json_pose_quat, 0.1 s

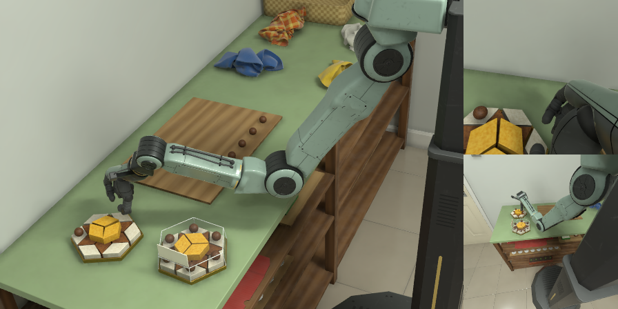R 735 254 850, 14 23 -96, 85 -52 0, 21, tips 22 28 128, 23 85 130, 8 53 89, -13 49 79. Base. Camera -228 1336 1996, 39 -72 -58, -90 -42 -8
{"arm": {"position": [0.735, 0.254, 0.850], "rotation": [0.065, -0.864, -0.484, -0.119], "gripper": 0.021, "thumb": [0.022, 0.028, 0.128], "index": [0.023, 0.085, 0.130], "middle": [0.008, 0.053, 0.089], "ring": [-0.013, 0.049, 0.079]}, "base": [0.000, 0.000, 0.000]}

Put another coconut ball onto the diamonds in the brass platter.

{"arm": {"position": [0.713, 0.205, 0.851], "rotation": [0.058, -0.856, -0.504, -0.101], "gripper": 0.020, "thumb": [0.022, 0.029, 0.129], "index": [0.023, 0.083, 0.130], "middle": [0.008, 0.053, 0.088], "ring": [-0.013, 0.049, 0.078]}}
